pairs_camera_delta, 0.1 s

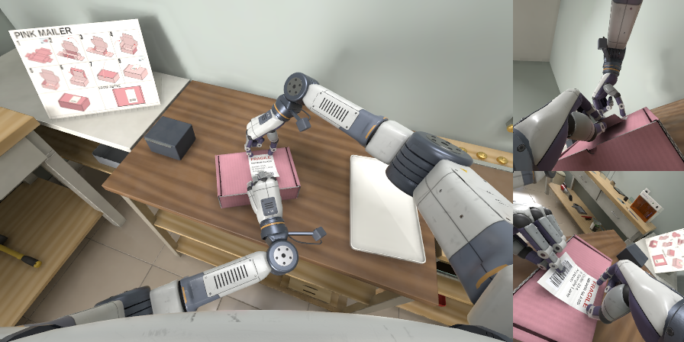R 12 -56 735, 0 64 77, -99 10 -9, 27, tips 15 17 125, 15 76 126, 6 43 75, -10 40 66, -22 39 59. L 25 16 673, -13 -44 89, 18 87 46, 0, tips 16 -40 124, 17 -52 126, 6 -43 69, -10 -41 61, -21 -40 55. Base. Head 0 55. Camera 656, 0 -58 -81

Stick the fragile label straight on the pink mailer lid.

R: position x=-1 y=+3 z=+4 thumb thumb_x=+0 thumb_y=+0 thumb_z=-1 index index_x=+0 index_y=+0 index_z=+0 middle middle_x=+0 middle_y=+0 middle_z=+0 ring ring_x=+0 ring_y=+0 ring_z=+0 little little_x=+0 little_y=+0 little_z=+0 | L: position x=+0 y=+0 z=+0 thumb thumb_x=+1 thumb_y=-4 thumb_z=-1 index index_x=+0 index_y=+3 index_z=-1 middle middle_x=+0 middle_y=+0 middle_z=+0 ring ring_x=+0 ring_y=+0 ring_z=+0 little little_x=+0 little_y=+0 little_z=+0 | base forward=+0 left=+0 turn_left=+0.0
